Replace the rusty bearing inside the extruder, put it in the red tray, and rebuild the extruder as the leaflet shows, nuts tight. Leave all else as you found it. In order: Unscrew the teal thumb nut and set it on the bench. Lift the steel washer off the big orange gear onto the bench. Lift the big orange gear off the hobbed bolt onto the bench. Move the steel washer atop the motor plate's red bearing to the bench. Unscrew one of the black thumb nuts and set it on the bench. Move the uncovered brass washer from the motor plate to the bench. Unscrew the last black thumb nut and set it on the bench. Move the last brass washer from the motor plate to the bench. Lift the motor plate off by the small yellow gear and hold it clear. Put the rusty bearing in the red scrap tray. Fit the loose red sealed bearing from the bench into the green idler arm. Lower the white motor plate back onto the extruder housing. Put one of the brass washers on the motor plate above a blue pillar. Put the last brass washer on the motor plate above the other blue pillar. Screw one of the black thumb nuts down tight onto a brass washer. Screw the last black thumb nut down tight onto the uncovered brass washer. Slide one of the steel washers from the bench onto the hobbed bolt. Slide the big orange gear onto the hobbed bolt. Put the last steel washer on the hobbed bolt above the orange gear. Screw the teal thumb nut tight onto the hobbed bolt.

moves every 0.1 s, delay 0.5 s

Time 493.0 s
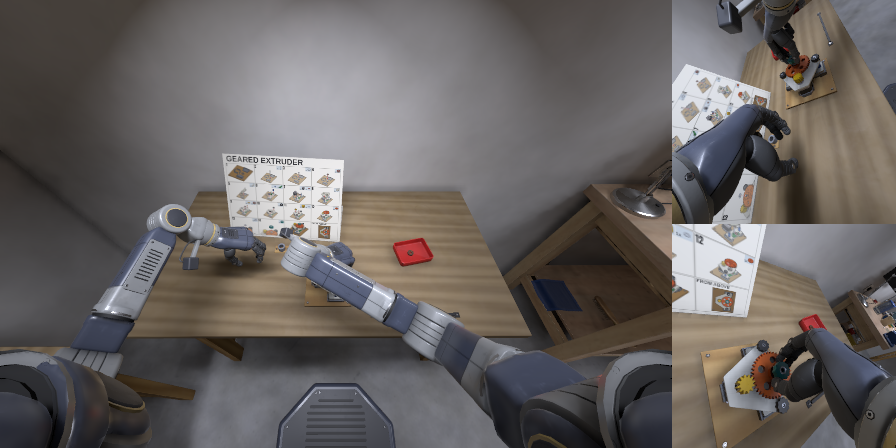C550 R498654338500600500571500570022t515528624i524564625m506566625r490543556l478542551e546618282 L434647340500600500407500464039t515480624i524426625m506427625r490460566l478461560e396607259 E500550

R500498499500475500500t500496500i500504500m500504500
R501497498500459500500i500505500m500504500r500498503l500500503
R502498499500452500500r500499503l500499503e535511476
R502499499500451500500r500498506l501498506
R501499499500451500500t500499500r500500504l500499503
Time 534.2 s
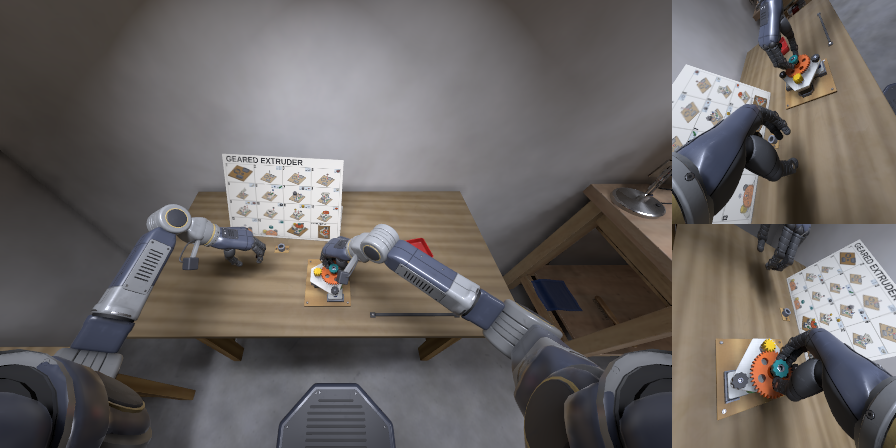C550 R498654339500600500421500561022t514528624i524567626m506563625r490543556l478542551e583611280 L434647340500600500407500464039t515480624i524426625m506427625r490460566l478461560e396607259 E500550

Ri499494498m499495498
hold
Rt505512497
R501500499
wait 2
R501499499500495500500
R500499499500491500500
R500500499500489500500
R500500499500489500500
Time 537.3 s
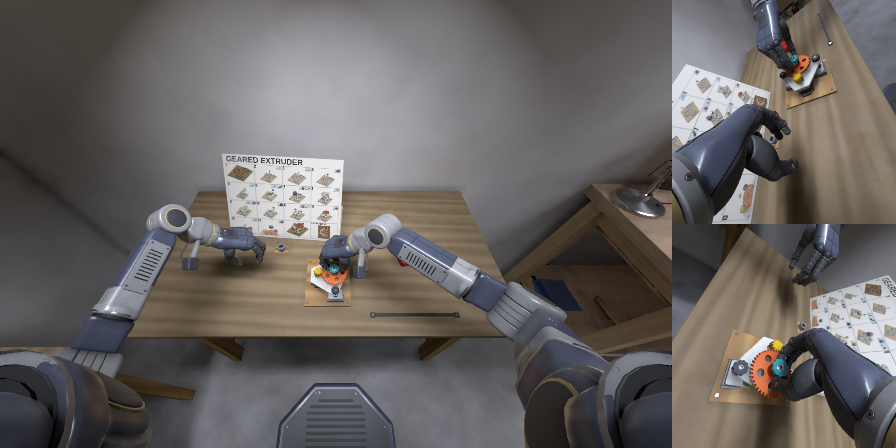C550 R498655339500600500405500532021t516528624i524567625m506562624r490543556l478542551e585605286 L434647340500600500407500464039t515480624i524426625m506427625r490460566l478461560e396607259 E500550

hold
R500500499500497500500t499513496
R500500499500494500500t499514496i499491498m500497499
R501500499500493500500
R501500499500493501500
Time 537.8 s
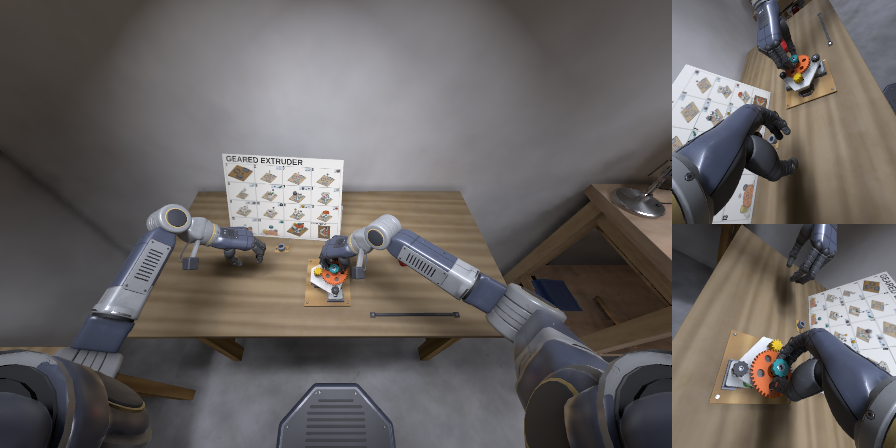C550 R498655339500600500406500533021t515528624i524567625m506562624r490543556l478542551e585606286 L434647340500600500407500464039t515480624i524426625m506427625r490460566l478461560e396607259 E500550

R501499499500493500500i499490498e500494506
R501499499500493500500t501512497
hold
hold
R501499498500499500500
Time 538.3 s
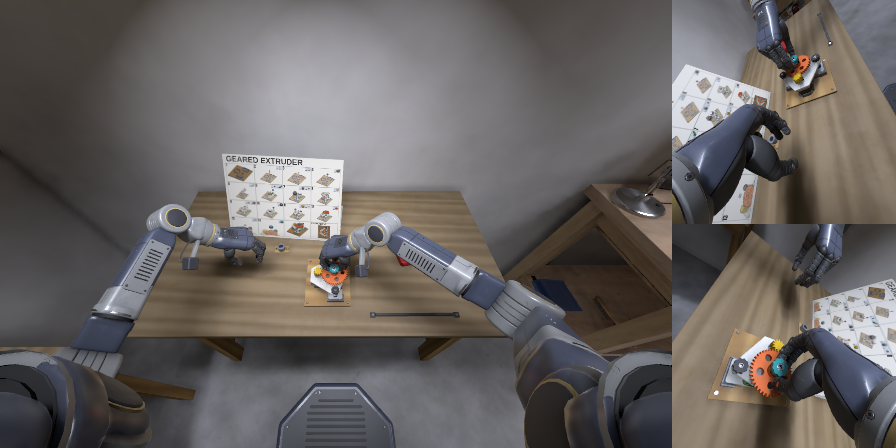C550 R498655339500600500403500525019t513530624i524567625m506561624r490543556l478542551e584605287 L434647340500600500407500464039t515480624i524426625m506427625r490460566l478461560e396607259 E500550

hold
Ri499489497m500499500
hold
R500500498500503500500
R500500498500506500500
R501500498500507500500
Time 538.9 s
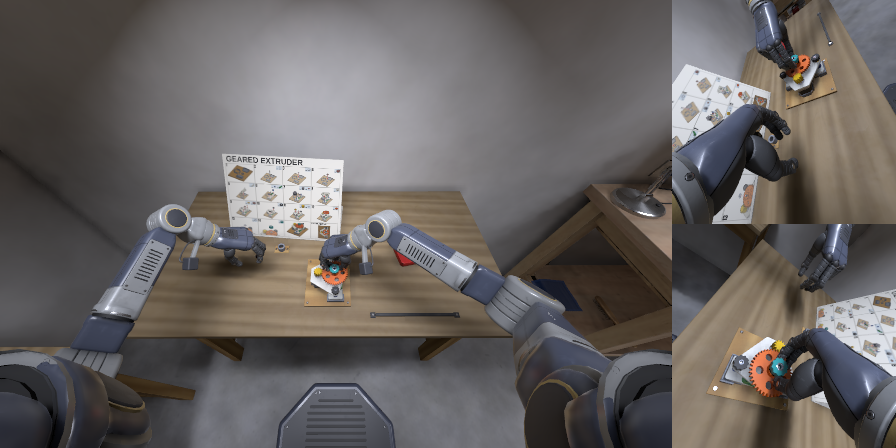C550 R498655339500600500402500518018t514531624i524568626m506561624r490543556l478542551e584603288 L434647340500600500407500464039t515480624i524426625m506427625r490460566l478461560e396607259 E500550

R501500499501507500500
R500500499501507500500t503512497
R500500499500507500500t504513497i499489497m500498500
R501500499500507500500t504508498i499492498m500499500
R501500499500507500500t504510498i499491498
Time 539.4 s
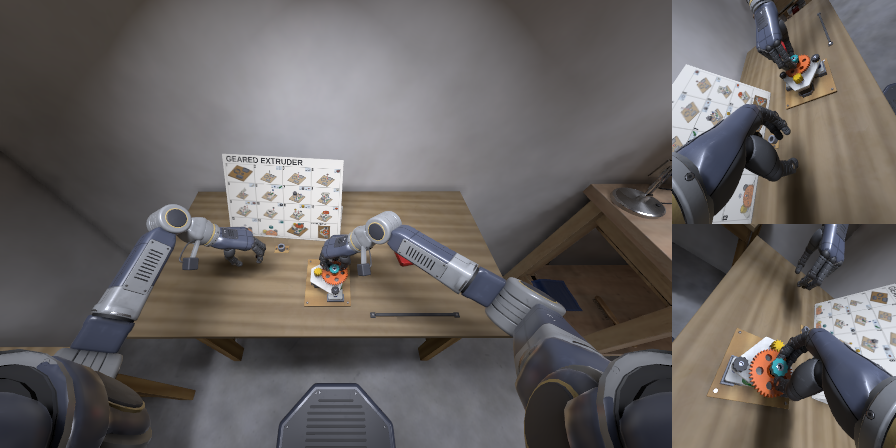C550 R498655339500600500403500524018t513530624i524567626m506561624r490543556l478542551e584604288 L434647340500600500407500464039t515480624i524426626m506427625r490460566l478461560e396607259 E500550

R500499498500505500500t504511497i498490497m500498499
Rt504510498i498491498m500499500
Rt505512497i498490497
Rt505514496m499498499
hold
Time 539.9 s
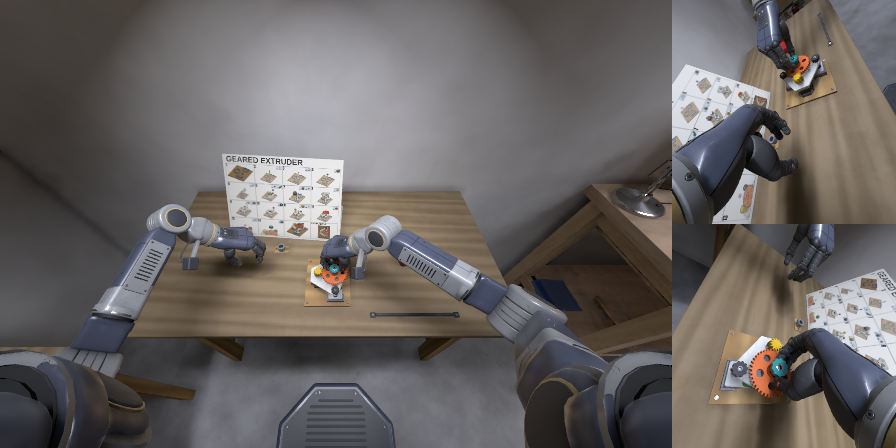C550 R498655339500600500407500537018t512530624i524566625m506561625r490543556l478542551e585606285 L434647340500600500407500464039t515480624i524426625m506427625r490460566l478461560e396607259 E500550

Rt503507499i499494499m500499500
Rt500501500i500499500m501500500
Rt500498500i500501500m501502500
Rt500497500i500502500m500503500
Rt501497500i500504500m500504500
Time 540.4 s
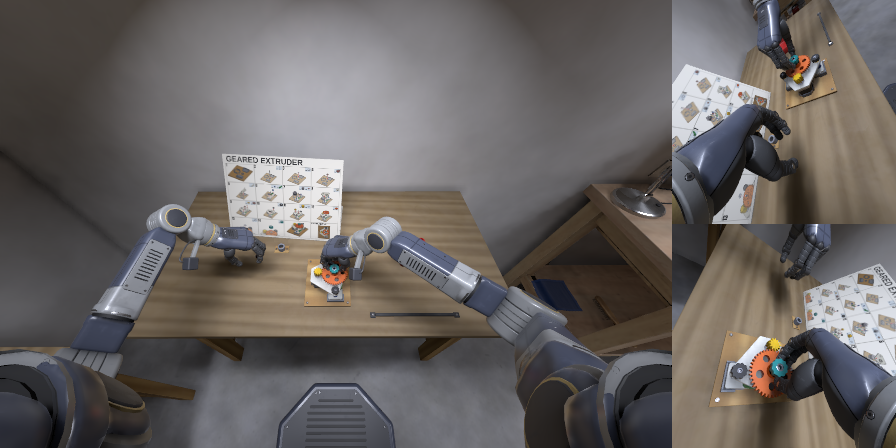C550 R498655339500600500408500540018t512530624i524566625m506560625r490543556l478542551e585607284 L434647340500600500407500464039t515480624i524426625m506427625r490460566l478461560e396607259 E500550

Rt501493500i500507500m500509500r500499502l500499501
Rt502494500i500505500m500509500r500497503l500498504
Ri500501500r500498506l500499503
Rt502498500r500500504l501499505
Rr500500503
Rr500500502l500500503
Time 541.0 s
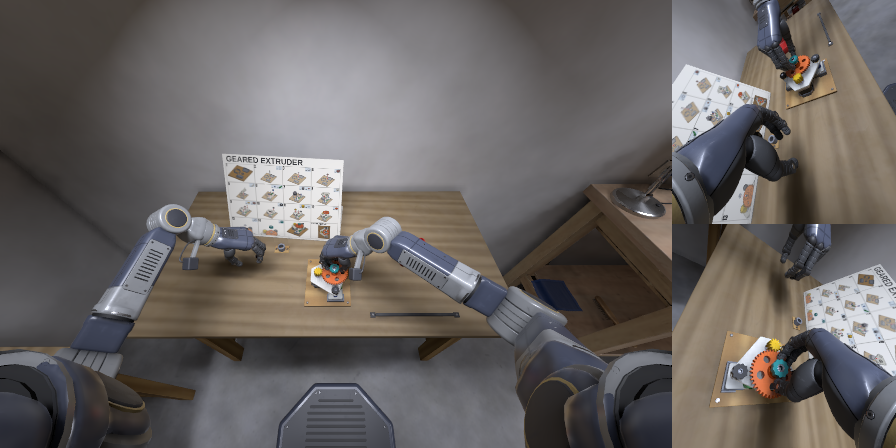C550 R498655339500600500408500539026t512526624i524570626m506565625r490543556l478542551e585607284 L434647340500600500407500464039t515480624i524426625m506427625r490460566l478461560e396607259 E500550

R501499498r500500502l500500502
R501499497r500500502
R501499497r500500502
Rl500500501e502497503
Rr500500501
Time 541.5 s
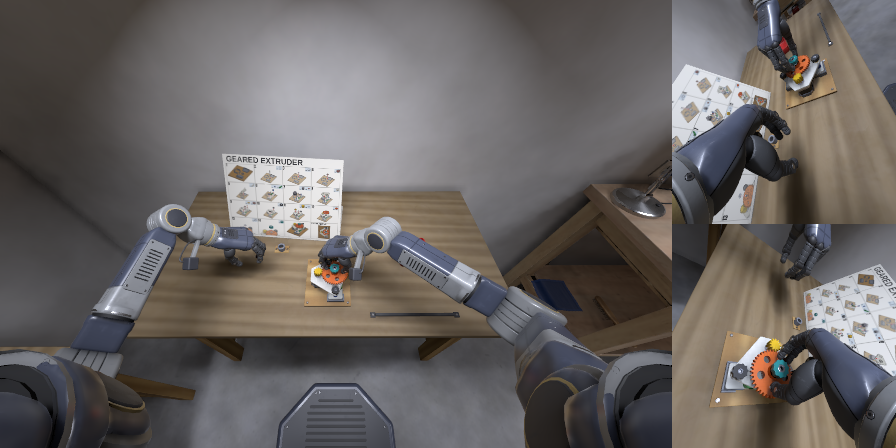C550 R498655339500600500408500539037t515521624i524573626m506573625r490541562l479540557e585607284 L434647340500600500407500464039t515480624i524426625m506427625r490460566l478461560e396607259 E500550

R500499499
hold
hold
R501498498500494500500t500501500
R501498497500489500500
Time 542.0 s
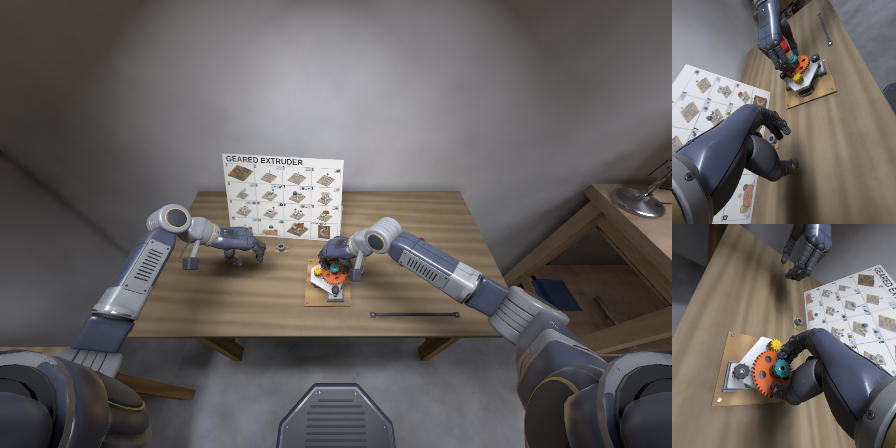C550 R498655339500600500408500539037t515520624i524573626m506573625r490541565l478540559e585606285 L434647340500600500407500464039t515480624i524426625m506427625r490460566l478461560e396607259 E500550

R500498498500487500500
R500499498500488500500
R500499498500493500500
hold
hold
R501499499t500504500i500494500m500496500
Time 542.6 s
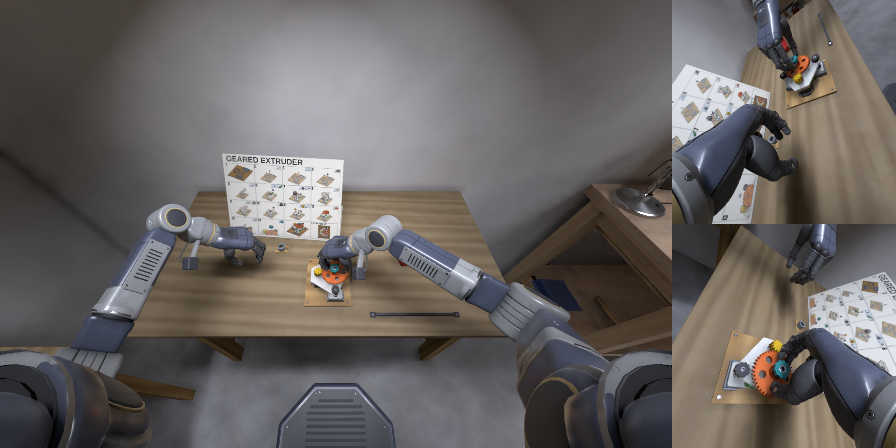C550 R498654338500600500405500532037t515521624i524573626m506573625r490541566l478540559e586605286 L434647340500600500407500464039t515480624i524426625m506427625r490460566l478461560e396607260 E500550

Rt500505500
R501500499500501500500t500505500i500493499m500495500
Rt500504500i500493499m500495500
R501500499500502500500t500504500i500494500m500495500
R501499499500503500500t500501500i499500500m499500500
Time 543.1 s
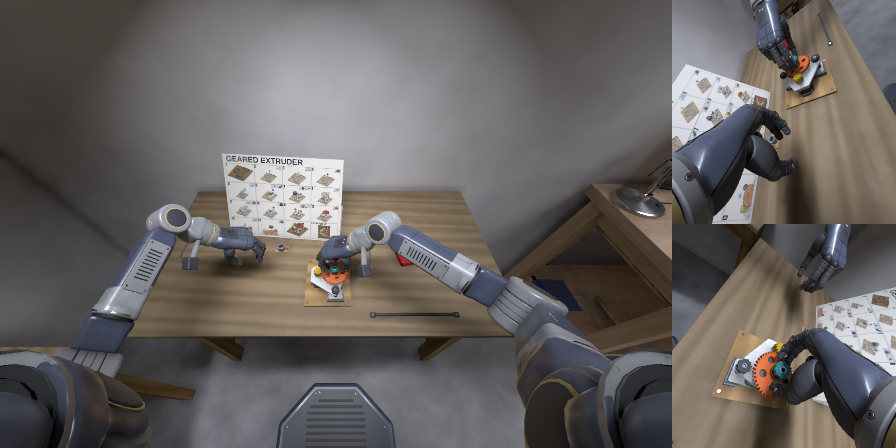C550 R498654338500600500402500521036t515521624i524573626m506573625r490541566l478540559e585603288 L434647340500600500407500464039t515480624i524426625m506427625r490460566l478461560e396607259 E500550

R501499499500504500500t502519494i498493497m499493497r500500499l501500499
R501500499501506500500t504536485i497484494m499484493r500500497l501500497
R500500499501510500500t506546475i497476490m499478489
R500499499500513500500t506543477r500500497l501500497
R501499499500513500500t506544476i495476490m500476488r500500497
